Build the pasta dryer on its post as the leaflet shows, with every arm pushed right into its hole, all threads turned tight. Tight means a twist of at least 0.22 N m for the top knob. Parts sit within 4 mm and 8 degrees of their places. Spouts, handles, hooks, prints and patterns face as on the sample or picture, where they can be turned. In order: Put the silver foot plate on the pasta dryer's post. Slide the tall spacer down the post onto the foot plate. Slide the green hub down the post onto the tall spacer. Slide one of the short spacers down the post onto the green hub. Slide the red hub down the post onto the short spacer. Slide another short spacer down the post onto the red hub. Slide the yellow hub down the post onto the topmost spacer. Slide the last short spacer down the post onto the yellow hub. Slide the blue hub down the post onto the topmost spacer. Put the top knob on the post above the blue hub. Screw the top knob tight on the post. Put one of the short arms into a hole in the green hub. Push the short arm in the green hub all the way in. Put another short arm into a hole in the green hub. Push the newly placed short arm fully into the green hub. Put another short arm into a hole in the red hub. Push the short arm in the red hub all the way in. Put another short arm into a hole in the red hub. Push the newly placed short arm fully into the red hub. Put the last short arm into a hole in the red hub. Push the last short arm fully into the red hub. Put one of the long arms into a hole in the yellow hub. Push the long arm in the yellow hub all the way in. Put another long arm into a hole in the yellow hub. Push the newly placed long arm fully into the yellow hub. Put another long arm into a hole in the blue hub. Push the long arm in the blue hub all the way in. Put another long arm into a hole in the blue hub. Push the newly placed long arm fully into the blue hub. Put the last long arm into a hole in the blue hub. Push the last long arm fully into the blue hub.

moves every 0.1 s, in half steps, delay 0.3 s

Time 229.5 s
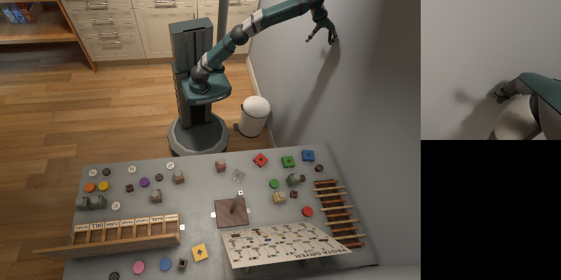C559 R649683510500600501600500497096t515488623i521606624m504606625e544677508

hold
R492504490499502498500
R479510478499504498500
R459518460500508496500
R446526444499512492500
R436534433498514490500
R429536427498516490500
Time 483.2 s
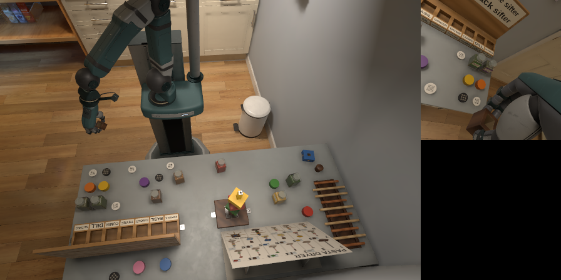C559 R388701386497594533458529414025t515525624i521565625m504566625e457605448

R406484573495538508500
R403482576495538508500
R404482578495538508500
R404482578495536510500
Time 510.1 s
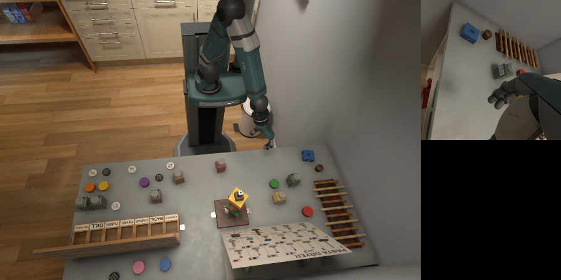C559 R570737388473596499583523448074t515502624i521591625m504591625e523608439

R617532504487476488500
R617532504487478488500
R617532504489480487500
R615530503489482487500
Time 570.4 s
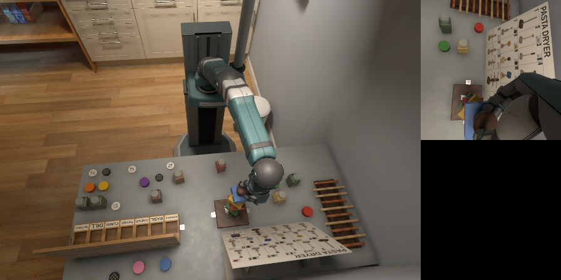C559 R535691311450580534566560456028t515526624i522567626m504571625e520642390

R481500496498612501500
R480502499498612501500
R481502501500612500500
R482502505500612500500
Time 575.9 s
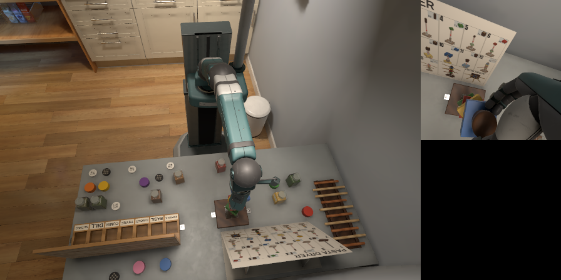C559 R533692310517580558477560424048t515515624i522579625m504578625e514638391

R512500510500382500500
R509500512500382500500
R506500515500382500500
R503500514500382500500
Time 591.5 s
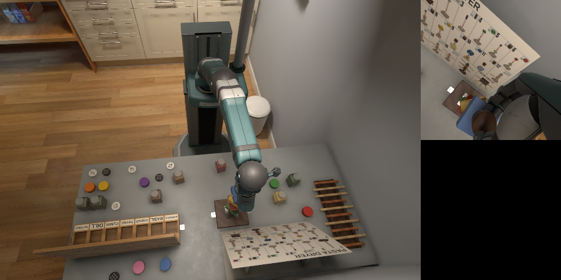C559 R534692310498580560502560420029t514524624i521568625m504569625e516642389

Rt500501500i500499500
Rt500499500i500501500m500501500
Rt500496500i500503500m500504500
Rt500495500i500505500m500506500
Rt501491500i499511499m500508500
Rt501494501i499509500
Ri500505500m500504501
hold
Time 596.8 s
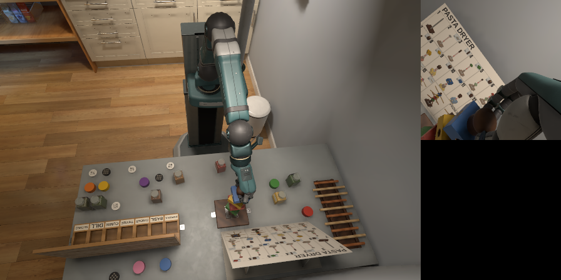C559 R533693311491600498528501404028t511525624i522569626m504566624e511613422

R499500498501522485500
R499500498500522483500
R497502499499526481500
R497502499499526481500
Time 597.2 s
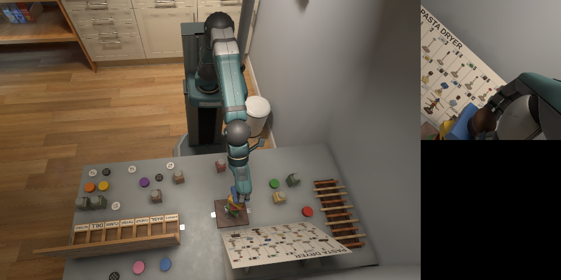C559 R533692311503600501512501401027t511525624i521569626m504565624e511613422

R497502499499526481500t514536486i500478492m501492498
R500504500500524483500
R500504500498522484500
R500504500495522482500
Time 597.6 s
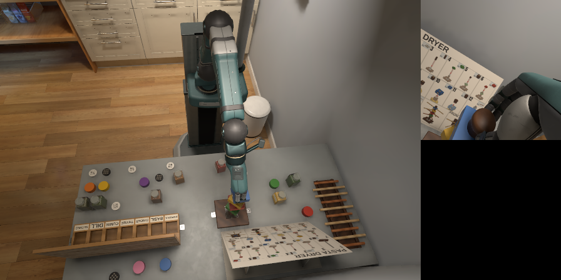C559 R532692311516599499493500400027t510525624i520568625m504565624e510612423

R500504500494526479500t516535486m500492497
R500506500493526477500
R500506500493526477500
R502506499495520482500t518534486i499478492
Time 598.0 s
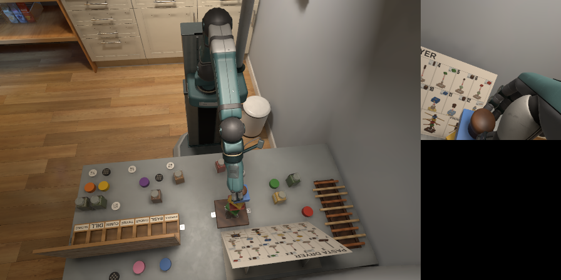C559 R532692311526596495480500402026t509525624i521568625m504565625e510611425

R503506497495514487500
hold
hold
R504504494499502498500t519533487i498476492
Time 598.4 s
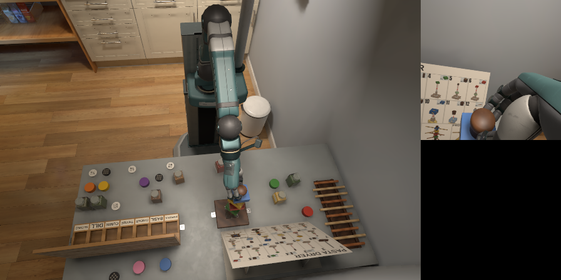C559 R532692312539591485463501407025t510527623i522569625m504565625e509610427

hold
hold
R504502499500500500500
hold
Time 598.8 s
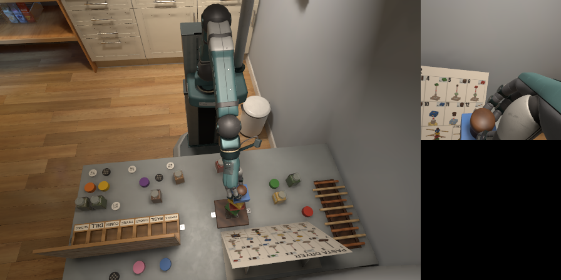C559 R532692312540590484461501408025t510527623i522569625m503565625e509610428

hold
Rt519533486i499475491
Rt515529490i499478493m501493498
R505502496t507512497i499491498m500497499
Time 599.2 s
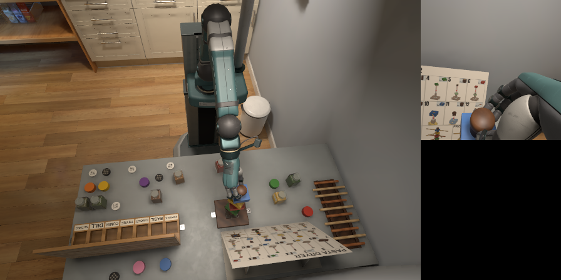C559 R532692312540590484461501408025t512527623i521570625m503565625e509610428

Rt499499500i499501500m500501500
Rt500497500i499503500m500503500
Rt501496500i500505500m500505500
Rt503488500i500511500m501512500
Rt504489501i500508500m501512500
R498500501t504493501i500503500m501508500
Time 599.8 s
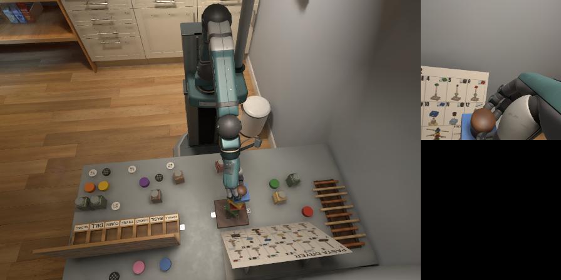C559 R532692312540590484461501408030t510524624i521572626m503567625e509610428

R498500501t502499501i500498500m500502500
R499500498500494506500t501502500m500499500
R502502495504484516500
R503500492506472526500
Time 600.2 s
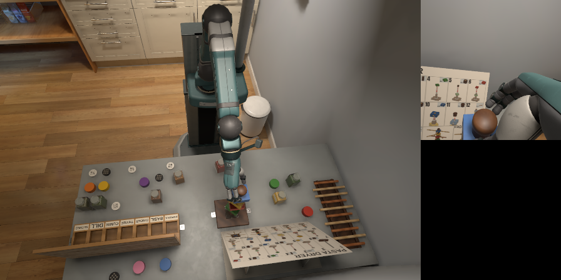C559 R532692312540590484461501408052t514513624i521580626m504579625e509610428

R508498493508462533500
R507498497507456536500
R508498499505454536500
R508498499500454534500
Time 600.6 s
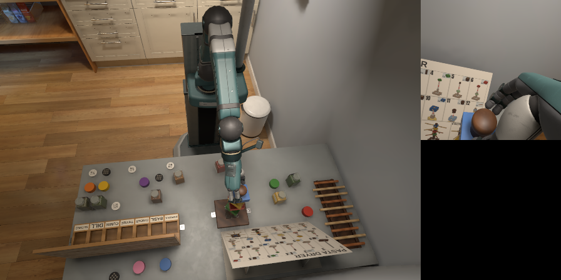C559 R532693311535593488468500405048t515515624i521578626m504579625e509611426

R508498499498452535500
R506500500496452534500
R507500502493452533500
R508500503489454532500
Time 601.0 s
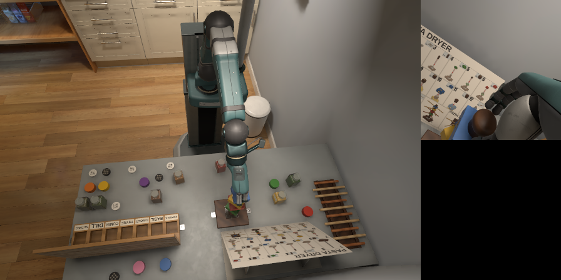C559 R533692311509600500503499400048t515515624i521578626m504578625e511613423

R506500504486456531500
R505500502489464526500
R503502503493472520500
R503502501496484512500
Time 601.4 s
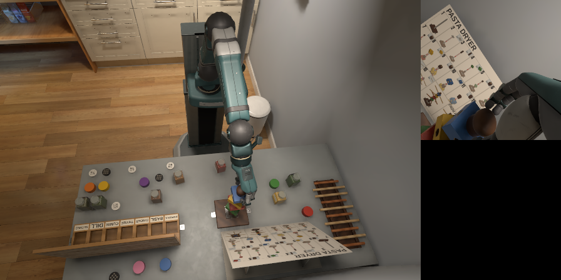C559 R533693311486599494536500407048t515515624i521578626m504578625e512613422

hold
hold
R500498500t500503500i500496500m500497500
R500498500497500499500t500505500i500494500m500495500
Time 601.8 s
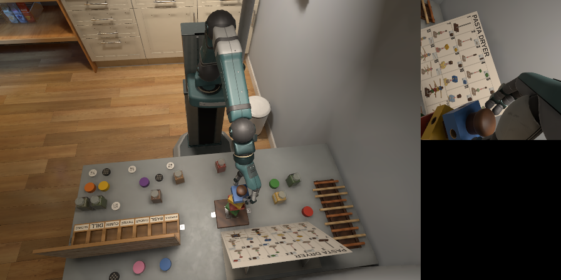C559 R533693311474595484555501416048t515515624i521578626m504578625e512612423

Ri500494500
Rt500504500i500494500m500495500
Rt500504500i500494500m500495500
Rt500504500i500494500m500495500
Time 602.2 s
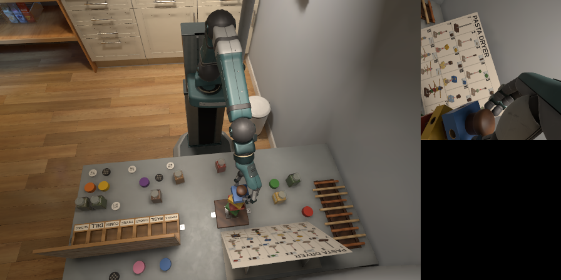C559 R533692311474595483555500417041t515518624i521574626m504575625e512612424

Rt500499500i500498500m500495500
R498500501502502499500m500495500
R498500501503506497500m500495500
R497500499505512492500m500495500
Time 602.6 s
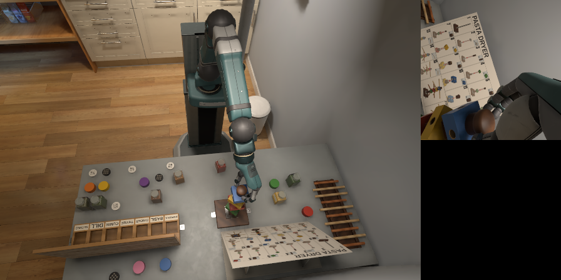C559 R533692311474595483555500416034t515520625i521569626m504569625e512612424

R497500499506518487500t501507499i499493498m500499499
R497500499508520486500t502521496i499484496m500495498
R496500500508520486500t503533490i499477492m500491496
R496500500508520486500t504535488i499476491m501489495
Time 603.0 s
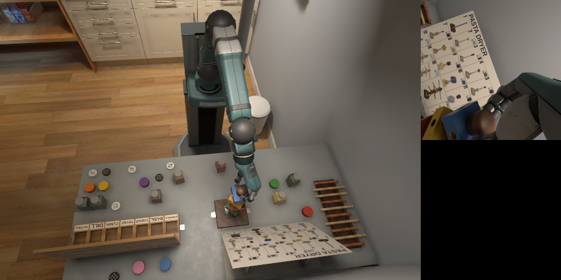C559 R533692311477596486550500413033t515519624i521569626m504565626e512612423

R496500500505520485500t506535488i499475491m501488496
R496500500503520486500m501488496
R496500500503520486500
R497500499505522485500t509534488i496475491
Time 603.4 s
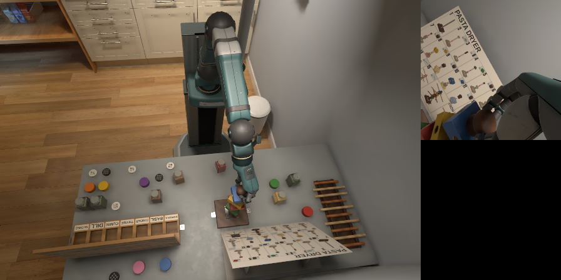C559 R533692311485599494537500407028t512523624i522567626m504565624e512613422

R497500499505522485500
R496500500503520486500
R494502500501520487500t512535487
R494502500503520486500
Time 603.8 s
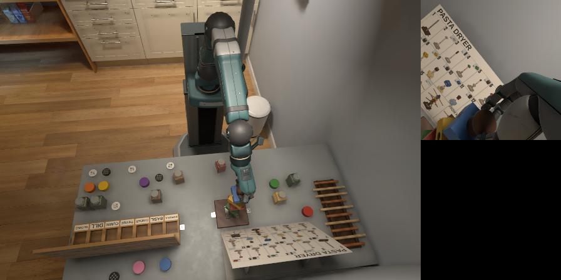C559 R533692311495600498523500403028t510523624i524566626m504565625e511613422

R494502500502522484500t515535487
R494502500502524482500
R494504502501522485500t517535487m500487495
R496504501502516489500
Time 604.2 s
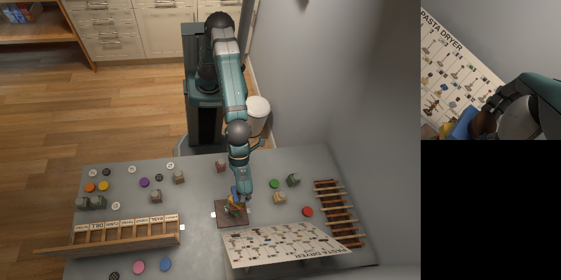C559 R533692311504600500510500401027t508523624i523566626m504565625e511613422

hold
R498504501501504497500
Rt518534487i497475490
hold
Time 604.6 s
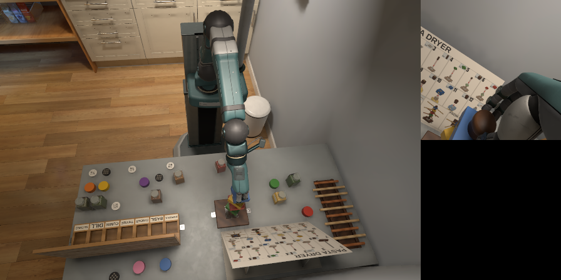C559 R533692311513599499497500400026t508524624i523566626m504565625e510612423

R502500499500500500500t519535487
hold
Rt520535486m501488495
hold
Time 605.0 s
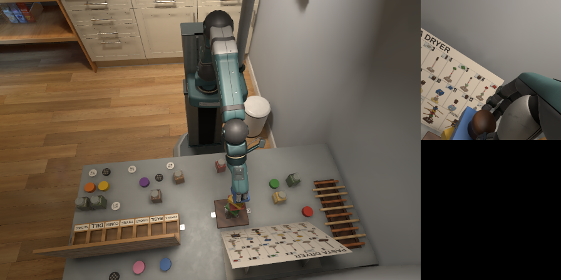C559 R533692311514599499497499400026t509524624i523566626m504564625e510612423

Rt517531489i497478491m501490496
Rt508513498i498491498m500496499
Rt499499500i500501500m500501500
Rt499497500i501503500m500503500
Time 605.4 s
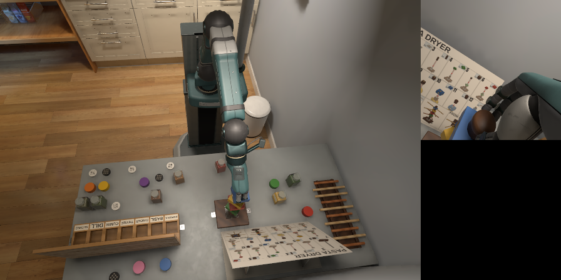C559 R533692311514599499497500400027t510524624i523566626m504564625e510612423

Rt500496500i501504500m500504500
Rt503490500i500512500m500513500
Rt506491500i499510500m501514500
R496500501t505496500i498507499m501509500
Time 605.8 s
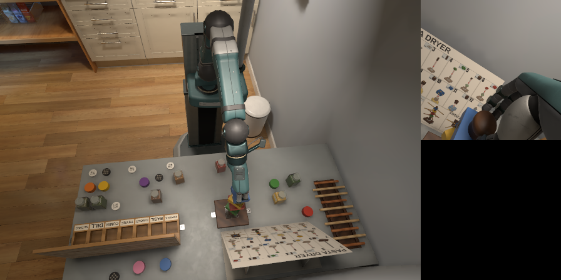C559 R533692311514599499497500400032t509521624i523569626m503567625e511612423

Ri498501499m501502500
Rt501502501m500498500
R499500498t501502500
R499500498500494504500
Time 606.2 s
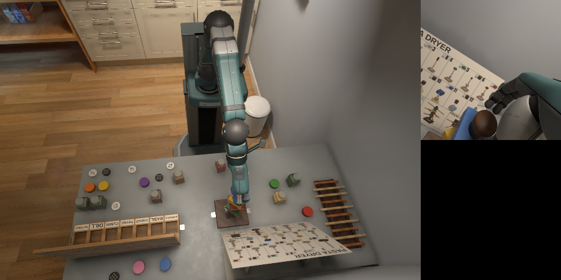C559 R533692311514599499497500400051t514513624i522579626m504580625e510612423

R500502500500484511500
R504502500499472520500
R507502502497462527500
R507500502494456530500
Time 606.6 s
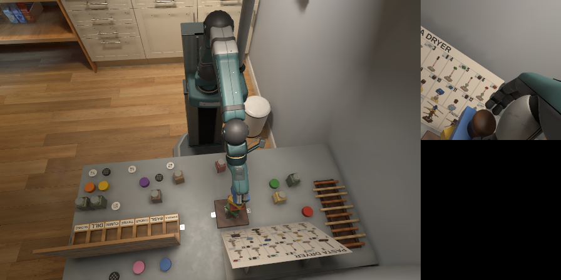C559 R533692311512599499500499400048t515515624i521578625m504578625e510612423

R507500502493454531500
R507500502490456530500
R505500502487458528500
R503500503488466524500
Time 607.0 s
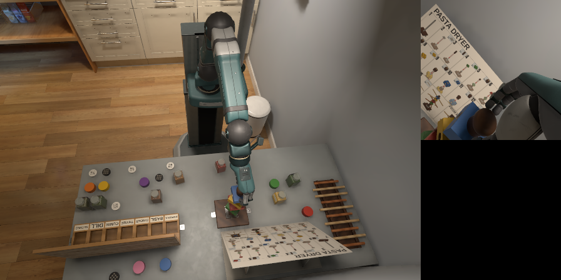C559 R533692311493600497527499404048t515515624i521578625m504578625e511613422

R504500505492476518500
R503500503495486510500
hold
hold
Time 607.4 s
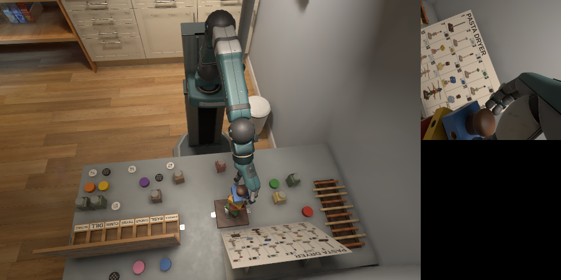C559 R533692311476596485551499414048t515515624i521578625m504578625e512612423

R500502500t500503500i500497500m500496500
Rt500505500i500495500m500495500
Rm500495500
Rt500504500i500495500m500495500
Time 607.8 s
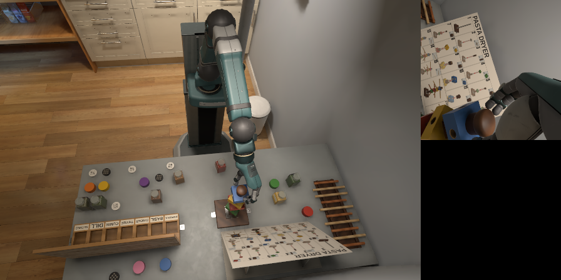C559 R534692311474595483555500417048t515515624i521578625m504578625e512612424

R498500501t500503500i500496500m500495500
Rt500503500i500496500m500495500
Rt500499500i500496500m500495500
R499500498502502499500t500498500i500501500m500495500
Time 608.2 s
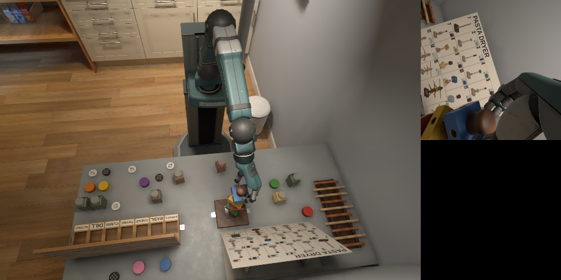C559 R534693311474595483555500417037t515520624i521572625m504572625e512612424

R499500498503506497500i500501500m500495500
R499498498503510492500t500507499i500495499m500498499
R497498499505514490500t501518497i499488498m500496498
R497500499508518486500
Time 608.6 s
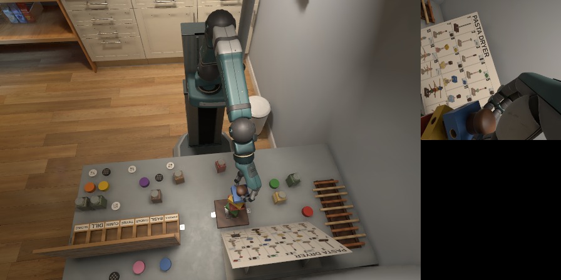C559 R533693311475595484554500416034t515519624i521571625m504566626e512612424

R497500499508520486500t502519496i499488497m500494498
R497500499506518487500t504521494i500486496m500493497
R496500500505518490500t505525493i499484495m501492497
R495500498506518487500t507528491i499482494m501491496
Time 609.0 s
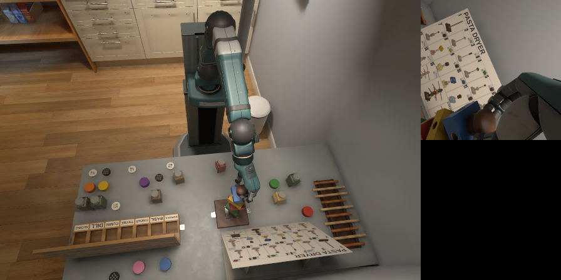C559 R533692311481598490545500411030t513522624i521569625m504566625e512613423

R495500498506520487500t508531490i499480493m501490496
R496500500504520488500t509533489i499479493m500489496
R496500500504518488500i498480493
R496500500502518489500t511532489
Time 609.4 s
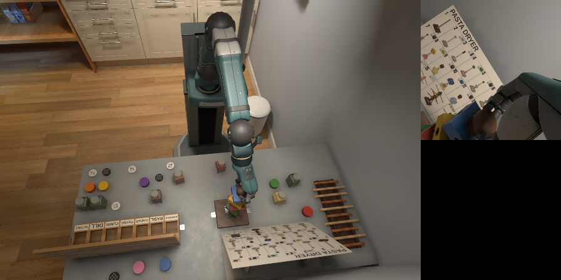C559 R533692311488599496533500406029t511523624i522568625m504566624e512613422

R496500500501520487500
R496500500503520486500t513532488
R494500500503520486500
R494502500501520487500t515532488
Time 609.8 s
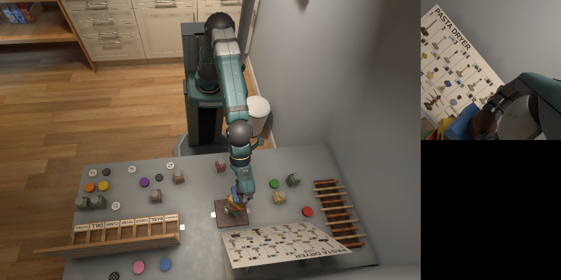C559 R533692311496600499521500402028t509524624i522568625m503565624e511613422

R494502500501520487500
R494502500501522487500t516532488i498479492
R496502500501520487500
R497502499501514491500t517532488
